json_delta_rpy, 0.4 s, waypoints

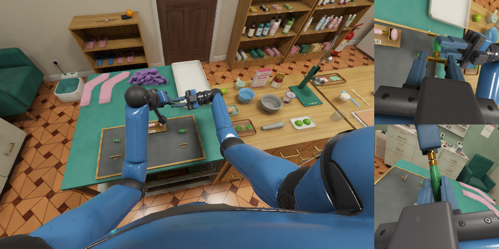R 611 -53 265, -2 100 0, 83 2 55, 17. L 576 -18 316, 51 -38 -77, -7 -91 40, 36. Base. Camera 100 -15 839, 54 -12 -83, -21 -98 0

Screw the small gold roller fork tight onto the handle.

{"right": {"position": {"x": -0.1, "y": 0.0, "z": 0.3}, "rotation": {"roll": 0.1, "pitch": 0.0, "yaw": 0.0}, "grip": 0.00}, "left": {"position": {"x": 0.4, "y": 0.0, "z": -0.4}, "rotation": {"roll": 16.9, "pitch": -7.6, "yaw": -24.3}, "grip": 0.26}, "base": {"forward": 0.1, "left": -0.1, "turn_left": 0.0}}
